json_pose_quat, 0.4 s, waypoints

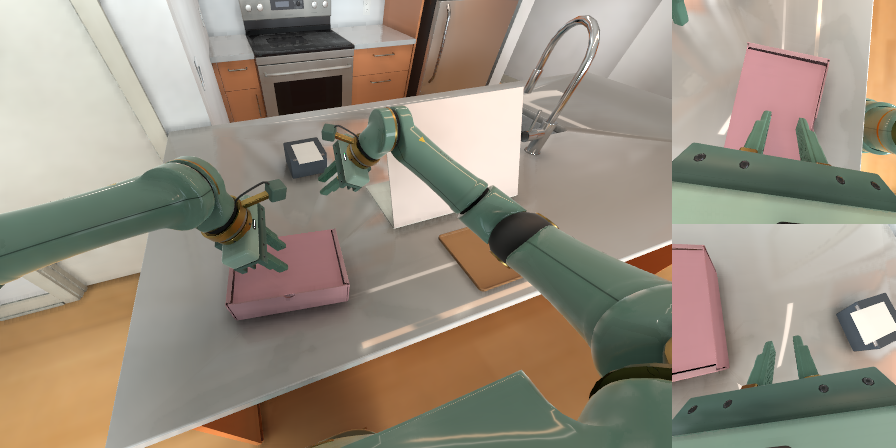R 603 -157 130, 38 51 -77, 92 -16 35, 26. L 430 -15 128, 7 -42 -90, -98 12 -14, 36. Base. Camera 125 -25 520, 65 -22 -73, -32 -95 0
{"right": {"position": [0.603, -0.157, 0.130], "rotation": [0.056, -0.684, -0.646, -0.334], "gripper": 0.026}, "left": {"position": [0.430, -0.015, 0.128], "rotation": [0.113, 0.637, -0.739, 0.189], "gripper": 0.036}, "base": [0.000, 0.000, 0.000]}

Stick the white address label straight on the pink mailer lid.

{"right": {"position": [0.695, -0.165, 0.136], "rotation": [-0.203, -0.657, -0.660, -0.302], "gripper": 0.035}, "left": {"position": [0.461, 0.060, 0.126], "rotation": [0.160, 0.645, -0.733, 0.146], "gripper": 0.030}}
